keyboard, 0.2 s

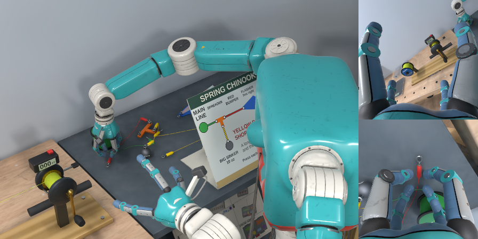R -264 1211 1560, 0 100 1, -62 -1 78, 26, tips 0 -20 123, 20 0 123, 0 20 123, -20 0 123. L -89 827 941, -64 7 76, 76 -5 64, 126, tips 0 73 123, 73 0 123, 0 -73 123, -73 0 123. Base. Camera 1258, -1 57 82, 100 3 0

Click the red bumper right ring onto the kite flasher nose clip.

R> a1 f1 w1
